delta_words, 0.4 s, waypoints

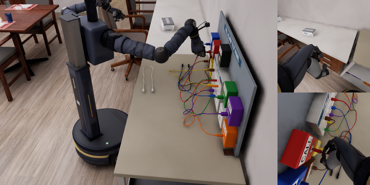R 412 757 1531, 56 72 42, -11 56 -82, 0, tips 17 39 107, 19 57 108, 6 44 74, -10 40 66, -22 39 60. L -181 716 2100, 34 87 -37, -74 0 -68, 13, tips 17 -27 107, 17 -67 107, 6 -43 74, -10 -40 66, -21 -39 59. Base. Camera 941, -2 57 82, 100 4 0

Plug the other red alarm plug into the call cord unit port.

R right 0 open 1t501505497i501494497m500500498r500501498l501501498 L right 0 close 1t500500500i500500500m500500500l500501499 B500500500
